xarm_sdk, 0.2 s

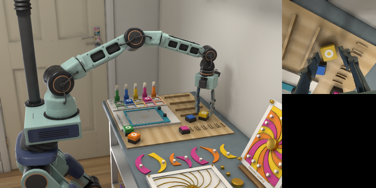R 702 12 57, 0 0 -100, 66 -75 0, 56. Base. Camera -2 -1375 747, 25 90 -37, 96 -27 0
arm.set_servo_cartesian([701.5, 12.3, 57.0, 179.9, -0.1, 41.5])
arm.set_gripper_position(344)
base.move(0.0, 0.0, 0.0)

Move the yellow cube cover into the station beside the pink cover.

arm.set_gripper_position(226)
